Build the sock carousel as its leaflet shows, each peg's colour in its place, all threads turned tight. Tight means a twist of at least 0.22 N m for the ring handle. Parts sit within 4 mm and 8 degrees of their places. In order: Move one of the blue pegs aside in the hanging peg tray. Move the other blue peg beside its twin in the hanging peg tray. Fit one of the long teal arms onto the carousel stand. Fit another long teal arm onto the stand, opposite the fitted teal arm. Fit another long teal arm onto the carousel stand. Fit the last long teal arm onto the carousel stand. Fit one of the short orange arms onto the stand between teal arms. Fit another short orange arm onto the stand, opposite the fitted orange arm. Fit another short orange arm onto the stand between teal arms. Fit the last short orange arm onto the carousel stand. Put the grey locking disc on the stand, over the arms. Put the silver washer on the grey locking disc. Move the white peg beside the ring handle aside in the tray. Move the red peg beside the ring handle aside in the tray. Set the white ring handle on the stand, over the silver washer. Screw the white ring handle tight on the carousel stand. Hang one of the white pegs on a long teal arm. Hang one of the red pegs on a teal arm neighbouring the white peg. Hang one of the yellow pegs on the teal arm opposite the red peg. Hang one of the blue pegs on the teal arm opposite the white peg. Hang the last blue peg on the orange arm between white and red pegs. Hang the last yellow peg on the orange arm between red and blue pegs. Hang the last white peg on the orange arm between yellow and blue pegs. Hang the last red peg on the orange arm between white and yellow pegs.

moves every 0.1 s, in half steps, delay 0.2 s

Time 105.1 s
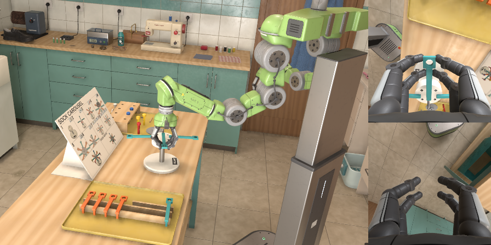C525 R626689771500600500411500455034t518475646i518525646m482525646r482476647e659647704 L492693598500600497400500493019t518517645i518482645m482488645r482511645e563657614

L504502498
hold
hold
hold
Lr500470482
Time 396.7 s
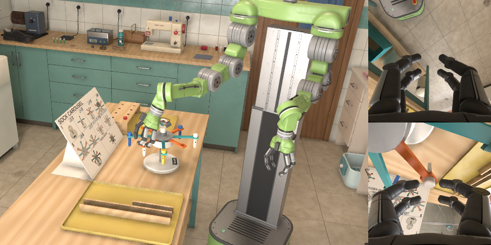C525 R466696609461591489534503406035t518474630i518525630m482525630r482475630e540643676 L610702580500600500569500428035t518526647i518475647m482474647r482526647e649640647

R480448566500504496500
R472458592500506496500
R468464610500506494500
R468470616500508494500
R470470618502508494500
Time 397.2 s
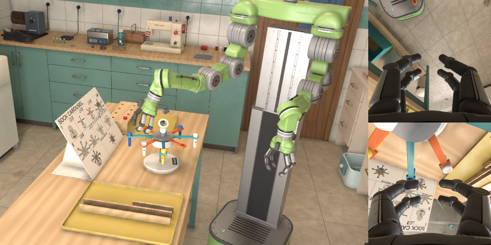C525 R461684624462592489531501405035t518474630i518525630m482525630r482475630e539644685 L610702580500600500569500428035t518526647i518475647m482474647r482526647e649640647

R472470618502508494500
R472468616502508494500
R470470616502508494500
R466468616502508494500
R464468616502508492500
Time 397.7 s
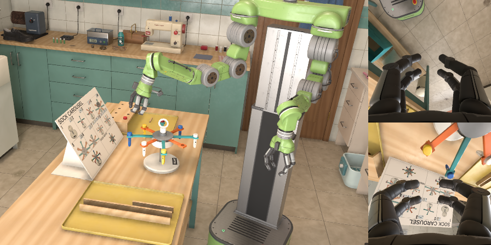C525 R453677654466594491525500403035t518474630i518525630m482525630r482475630e537643698 L610702580500600500569500428035t518526647i518475647m482474647r482526647e649640647

R460468614502508494500
R458472612502508494500
R456476610502508494500
R454484610502508494500
R454492612502508496500
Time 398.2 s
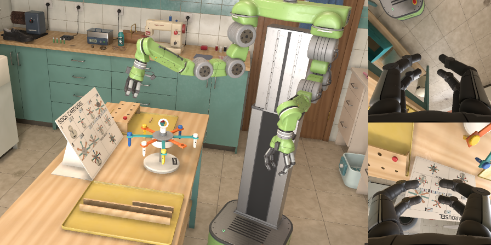C525 R443669684472596494518499402035t518474630i518525630m482525630r482475630e528637709 L609702581500600500569500428035t518526647i518475647m482474647r482526647e649640647

R458502608502508496500
R468518592502508498500
R478532570502506498500
R488546540
R498552516
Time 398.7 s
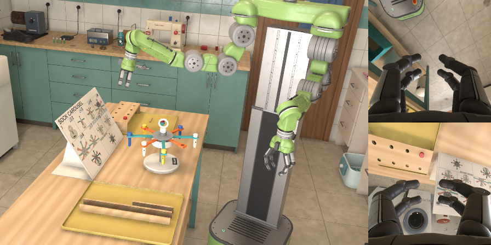C525 R432671711476597497511500401035t518474630i518525630m482525630r482475630e520634719 L609702581500600500569500428035t518526647i518475647m482474647r482526647e649640647

R502556504e506538500 Le498498498
R504554500
R504554500
R502552500
R504554500
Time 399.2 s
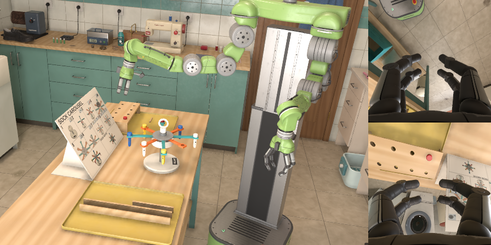C525 R430685715476597498510500401035t518474630i518525630m482525630r482475631e521641720 L610702580500600500569500428035t518526647i518475647m482474647r482526647e649639647

R504554500
R504554500
R504552500
R504552500
R502546502
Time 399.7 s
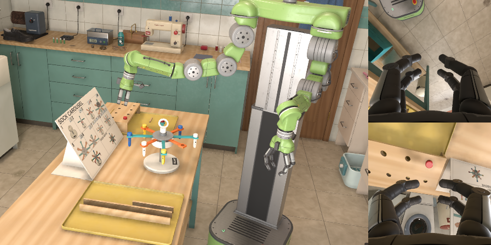C525 R430700715476597498510500401035t518474630i518525630m482525630r482475631e522647720 L609702581500600500569500428035t518526647i518475647m482474647r482526647e649639647

R502536502
R502522500
R504510500
hold
hold
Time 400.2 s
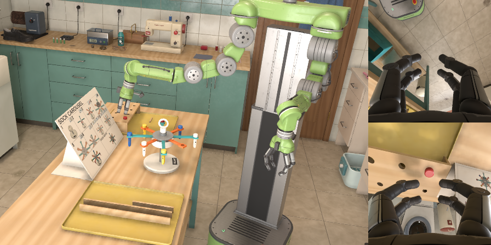C525 R430710715476597498510500401035t518474630i518525630m482525630r482475630e522650720 L609702581500600500569500428035t518526647i518475647m482474647r482526647e649639647

hold
hold
hold
R504496500
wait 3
R502518502e496492500
R500538500
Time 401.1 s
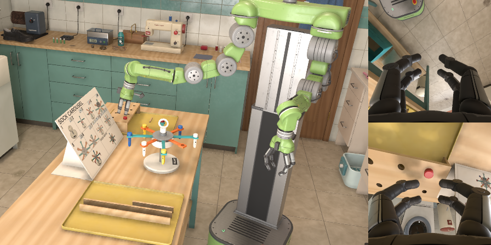C525 R430710715476597498510500401035t518474630i518525630m482525630r482475631e523650720 L609702580500600500569500428035t518526647i518475647m482474647r482526647e649639647

R500542500
R502536500
R502518500
hold
hold
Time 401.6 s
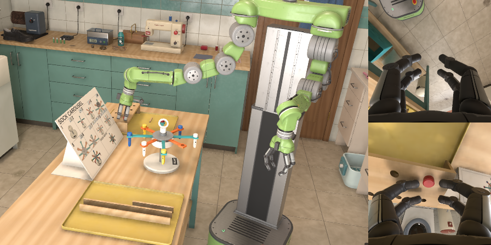C525 R430719715476597498510500401034t518474630i518525630m482525630r482475631e522650720 L609702580500600500569500428035t518526647i518475647m482474647r482526647e649639647

hold
hold
Rt500506500i500495500m500495500r500505500
Rt500511500i500489500m500489500r500511500
Rt500502499i500497499m500497499r500503499
R502498502t500503498i500494498m500494497r500506497
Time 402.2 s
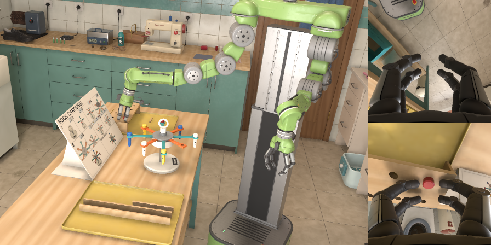C525 R430719715476597498510500401029t519478630i518523630m482523630r482477631e522650720 L609702580500600500569500428035t518526647i518475647m482474647r482526647e649639647

Rt500502498i500496498m500496497r500505497
Rt500504499i500494498m500494498r500506498
hold
Rt500505499i500494498m500496499r500504499
Ri500494498m500496499r500504499
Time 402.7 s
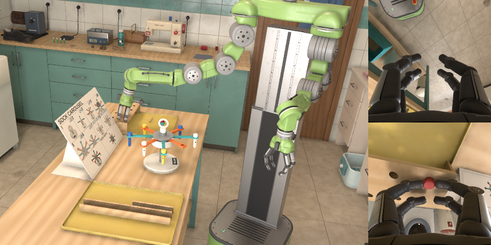C525 R430719715476597498510500401018t518482629i518516629m482514627r482486628e522650720 L609702581500600500569500428035t518526647i518475647m482474647r482526647e649639647

Rt500506498i500493498
R504496500t500506498i500491498m500497500r500503500
R504494500t500507498i500490497m500497500r500503500
R502490500m500497500
R502482502t500507497i500489495r500502499
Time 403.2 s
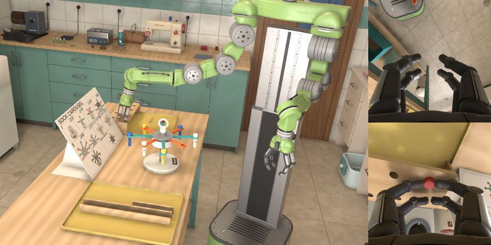C525 R430719715476597498510500401017t519483630i518516630m482509627r482491627e522650720 L609702580500600500569500428035t518526647i518475647m482474647r482526647e649639647

R502468502t500506497i500491496m500500501r500501500
R504454500t500505498i500493497m500502501r500498501
R502444500t500504498i500494498m500504502r500497502
R504444500t500503498i500495498r500496502
R502450500i500496498m500504501
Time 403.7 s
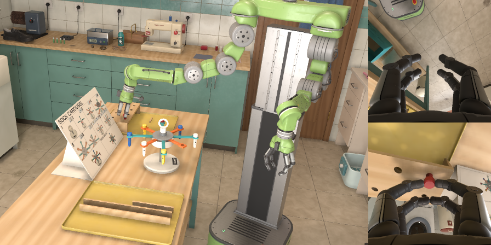C525 R430712715476597498510500401017t519484631i518516631m482508627r482492627e523648720 L609702580500600500569500428035t518526647i518475647m482474647r482526647e649639647

R502464502t500503499m500503501r500497501
R502478502
Rt500504498i500493497m500498500r500501500
Rt500506497i500490496m500495498r500504498
R504498500t500507496i500489495m500494497r500505497
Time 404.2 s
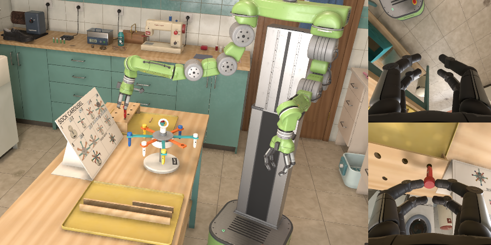C525 R430702715476597498510500401018t519483631i518517631m482513629r482488629e522646720 L609702580500600500569500428035t518526647i518475647m482474647r482526647e649639647

Ri500490495
Rt500506497i500491496m500499500r500501500
R504496500t500505497i500493496m500502501r500499501
R502488502t500505498i500494497r500498502
R502476502t500504498i500495497m500503501r500497501
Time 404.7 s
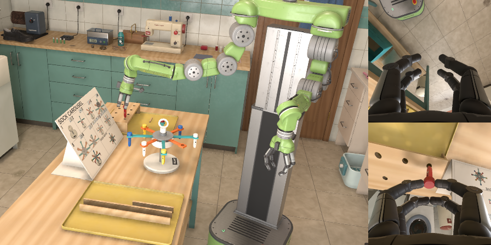C525 R430702715476597498510500401017t519484631i518516631m482508627r482492627e522646720 L609702580500600500569500428035t518526647i518475647m482474647r482526647e649639647

R502456500t500503498i500495498m500504501r500497501
R504440500t500502499i500496499m500504502r500497502
R504430500t500503499i500495498m500502501r500498501
R504428502t500505498i500492497m500498500r500502499
R504426500t500506497i500491495m500496498r500504497
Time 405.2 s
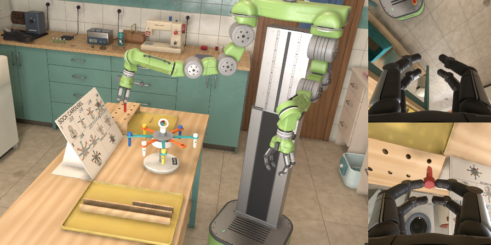C525 R430691715476597498510500401018t519483631i518517631m482512629r482488630e522641720 L609702580500600500569500428035t518526647i518475647m482474647r482526647e649639647

R504426498i500490495m500496498
R512428486i500491496r500502499
R526436472i500492496m500499500
R546454448e524498478 Le498498498
R564470430i500493497m500501501r500499501
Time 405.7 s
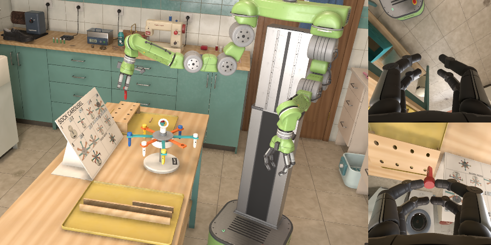C525 R432672712475597498510500401017t519484631i518516630m482508627r482492627e522634718 L609702581500600500569499428035t518526647i518475647m482474647r482526647e649639647

R576488420t500504498m500502501r500498501
R584498416i500495498m500503501r500497501
R586504418500502500500t500503498m500503501r500497501
R588506418i500496498
R590508420t500504498i500494497m500501500r500500501
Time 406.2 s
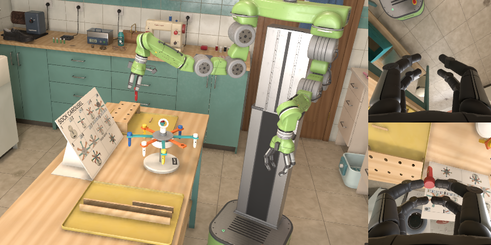C525 R451669691474597498510501400017t519484631i518517631m482511628r482489628e536638711 L610702580500600500569500428035t518526647i518475647m482474647r482526647e649638647

R590508418t500506497i500491496m500497499r500503499
R588506416t500507497i500489495m500495498r500505498
R584506414
R580508410i500490496
R574508406t500505497i500492496m500501500r500499500
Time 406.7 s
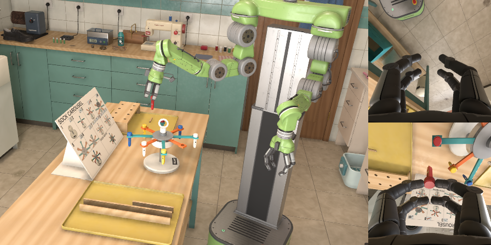C525 R473670669474597498509501400016t519484631i518516630m482508627r482492627e551640706 L610702580500600500569500428035t518526647i518475647m482474647r482526647e649638647

R570508402500502498500t500504498i500494497m500503501r500497501
R564506400t500503498i500495498m500504502r500496502
R560508398498500500500t500503499i500496499m500504502r500496502
R558510398
R556514398i500495497m500501500
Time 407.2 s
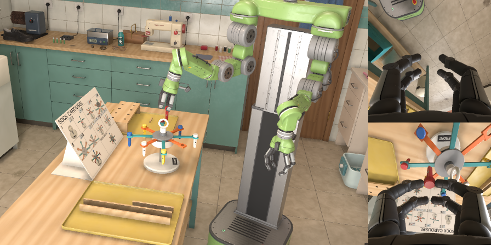C525 R490673643474597499508501400017t519483631i518517631m482511629r482489629e556638697 L610702580500600500569500428035t518526647i518475647m482474647r482526647e649638647

R556518402498500500500t500504498i500493497m500499500r500501500
R554524410i500493496m500498499r500502499
R550526422t500506497i500492496m500497498r500503498
R538522444498500500500i500491496m500497498r500503498
R524516466
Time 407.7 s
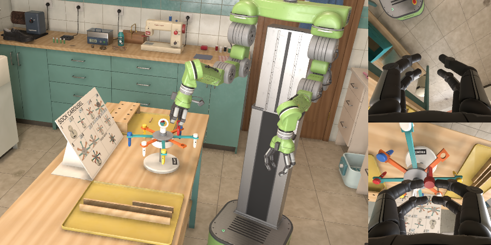C525 R504678618474597499508501400017t519483631i518516630m482510628r482490628e557636684 L610702580500600500569500428035t518526647i518475647m482474647r482526647e649638647

R512508486
hold
hold
Rt500505497i500493497m500501501r500499501
hold
